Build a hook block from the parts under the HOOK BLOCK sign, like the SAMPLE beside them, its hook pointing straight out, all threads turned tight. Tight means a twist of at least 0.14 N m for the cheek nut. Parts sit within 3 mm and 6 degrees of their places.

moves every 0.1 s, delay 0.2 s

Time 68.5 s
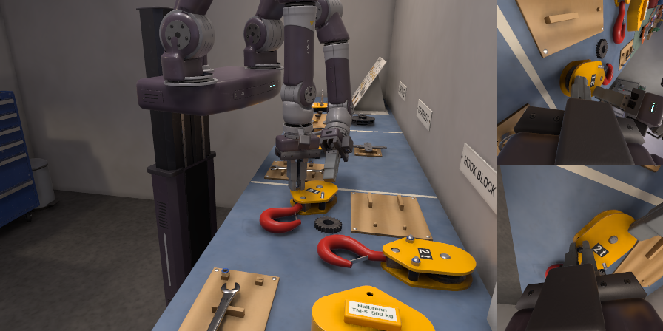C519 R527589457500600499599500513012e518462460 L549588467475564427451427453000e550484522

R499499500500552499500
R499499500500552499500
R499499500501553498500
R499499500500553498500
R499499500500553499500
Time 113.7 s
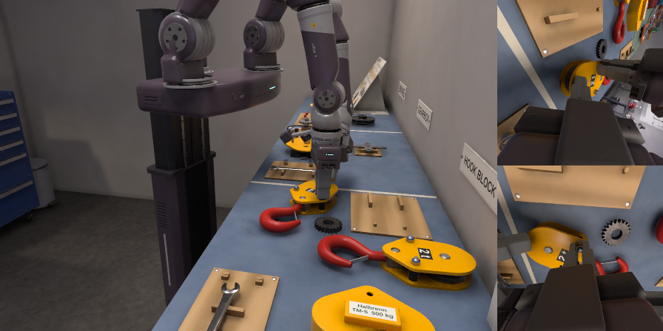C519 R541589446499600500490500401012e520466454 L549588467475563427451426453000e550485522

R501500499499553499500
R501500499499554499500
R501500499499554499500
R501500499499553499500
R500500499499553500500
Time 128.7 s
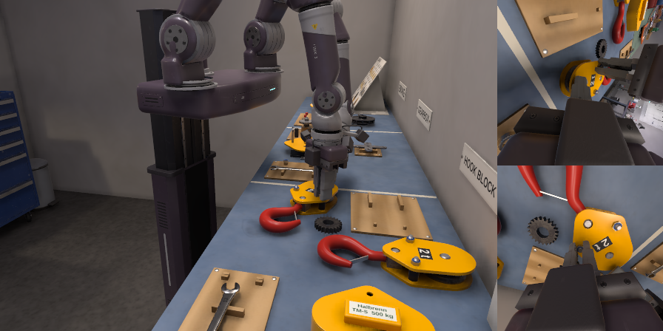C519 R542590446499600500466499594013e521466453 L550588467475563427451426453000e550485522

R500500500500520500500
R500500500500506500500
hold
hold
hold
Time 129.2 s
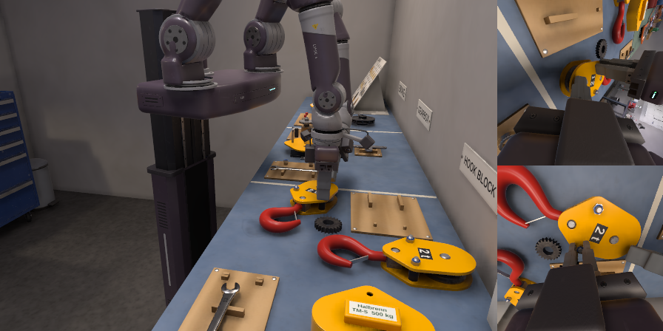C519 R542590446499600500514500599013e521467453 L550588467475563427451426453000e550485522

R499500500500500500510
R499500500500500499507
hold
hold
R499500500500489501500
R499500500500469501500
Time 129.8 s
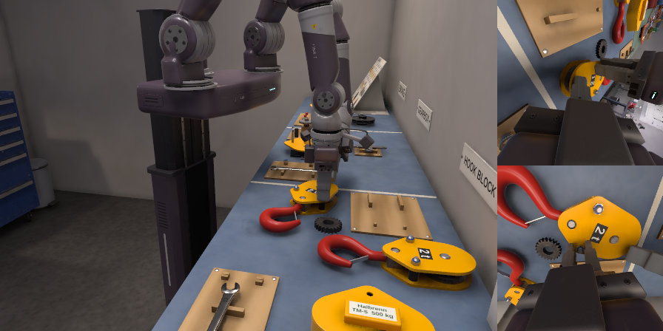C519 R542590446500600500514500599020e521466453 L550588467475563427451426453000e550485522

R500501500500455500500
R500501500500451500500
R500501501500462500480
R498501501500482500500
hold
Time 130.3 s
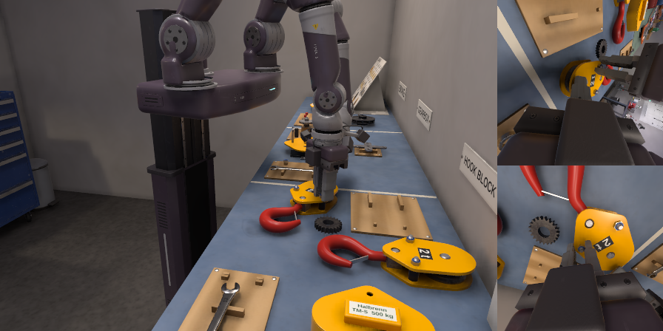C519 R542590446499600500451500587020e521467453 L550588467475563427451426453000e550484522

L498503501
R499501500500502500500
R499501500500510500500
R499501500500519500500
R499501500500525500500
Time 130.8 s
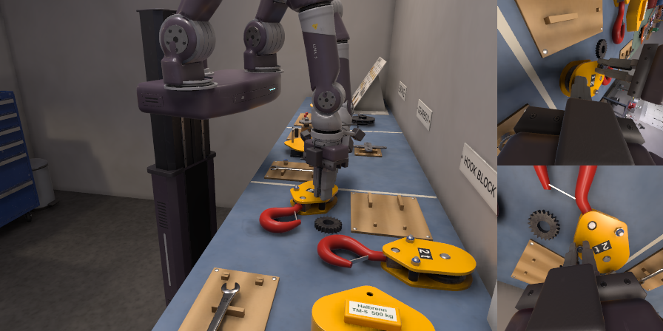C519 R542590446499600500444500583012e521466453 L550588467475563427451426453000e550485522

R499501500500525500500
R499501500500517500500
hold
hold
R499501500500502500510
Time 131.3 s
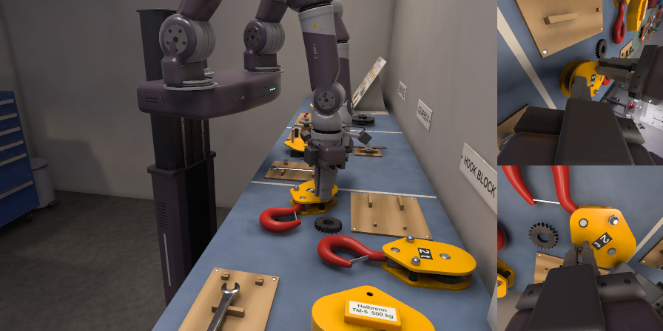C519 R542590446499600500473500596013e521466453 L550588467475563427451426453000e550484522

R499501500500502500509
hold
hold
R499499500
R498492499
R496483499500500500500
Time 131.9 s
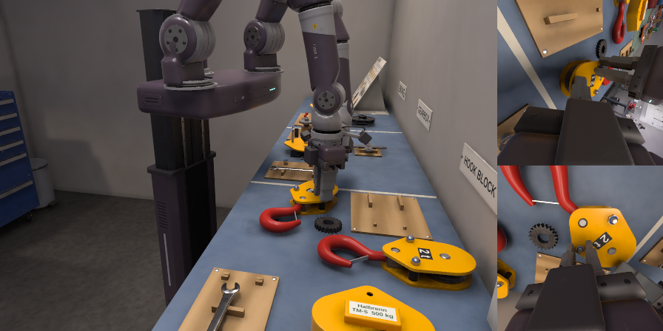C519 R542590446499600500474500596022e521466453 L550588467475563427451426453000e550484521

R482479498500493500500
R468482495500486500478
R460489494500483500500
R457495493500482500500
R456499493500481501500
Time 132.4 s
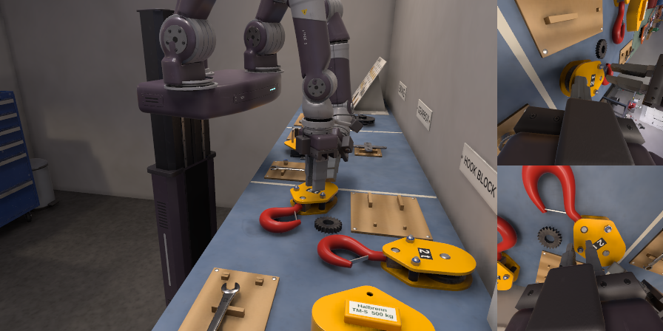C519 R534582444500600500464500593011e514459453 L550588467475563427451426453000e550484522

R457503493499481501500
R457511494500481500500
R460518494500483500500
R472525496500488501500
R485528498499493501500
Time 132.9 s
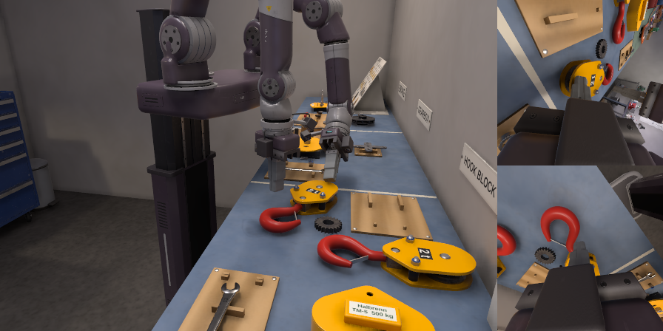C519 R512583441500600500434500575000e505457445 L550588467475563427451427453000e550484522

R494525499
R498519500
R499510500
hold
hold
